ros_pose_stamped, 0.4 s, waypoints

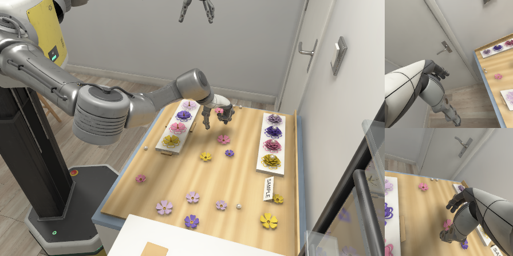R 688 -176 80, 0 1 -100, 92 39 1, 59, tips 13 13 134, 25 90 136, 7 88 135, -11 44 71. L 643 190 336, 0 0 -100, -100 0 0, 104, tips 9 10 133, 25 -112 135, 6 -113 135, -11 -113 131. Base. Camera 524 -952 702, 8 77 -64, 100 -9 1
right_pose: {position: {x: 0.6878, y: -0.1757, z: 0.0796}, orientation: {x: -0.553, y: -0.833, z: -0.005, w: 0.000}}
right_gripper: {position: 0.0591}
right_thumb: {thumb_x: 0.0125, thumb_y: 0.0135, thumb_z: 0.1339}
right_index: {index_x: 0.0251, index_y: 0.0898, index_z: 0.1356}
right_middle: {middle_x: 0.0067, middle_y: 0.0878, middle_z: 0.1354}
right_ring: {ring_x: -0.0108, ring_y: 0.0437, ring_z: 0.0714}
left_pose: {position: {x: 0.6428, y: 0.1896, z: 0.3359}, orientation: {x: 0.707, y: -0.707, z: -0.001, w: 0.000}}
left_gripper: {position: 0.1037}
left_thumb: {thumb_x: 0.0088, thumb_y: 0.0099, thumb_z: 0.1331}
left_index: {index_x: 0.0249, index_y: -0.1125, index_z: 0.1348}
left_middle: {middle_x: 0.0065, middle_y: -0.1125, middle_z: 0.1353}
left_ring: {ring_x: -0.0114, ring_y: -0.1133, ring_z: 0.1313}
base: {forward: 0.0000, left: 0.0000, turn_left: 0.000}

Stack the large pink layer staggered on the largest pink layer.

right_pose: {position: {x: 0.7169, y: -0.2045, z: 0.0548}, orientation: {x: -0.620, y: -0.785, z: -0.003, w: -0.001}}
right_gripper: {position: 0.0575}
right_thumb: {thumb_x: 0.0127, thumb_y: 0.0135, thumb_z: 0.1339}
right_index: {index_x: 0.0254, index_y: 0.0874, index_z: 0.1356}
right_middle: {middle_x: 0.0069, middle_y: 0.0884, middle_z: 0.1354}
right_ring: {ring_x: -0.0108, ring_y: 0.0434, ring_z: 0.0714}
left_pose: {position: {x: 0.6426, y: 0.1895, z: 0.3356}, orientation: {x: 0.707, y: -0.707, z: -0.001, w: 0.000}}
base: {forward: 0.0000, left: 0.0001, turn_left: 0.000}
